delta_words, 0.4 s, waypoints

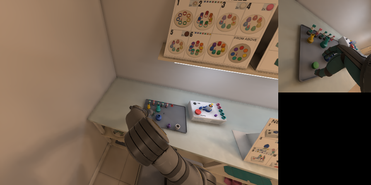R 68 682 362, 1 100 1, 84 -1 54, 50, tips 13 8 104, 20 70 106, 5 70 105. Base. Head 17 49. Camera 734, 0 75 66, 100 0 0

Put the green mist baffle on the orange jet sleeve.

R down 4 tipaway 0 open 1t500500500i501499500m501500500 B500500500
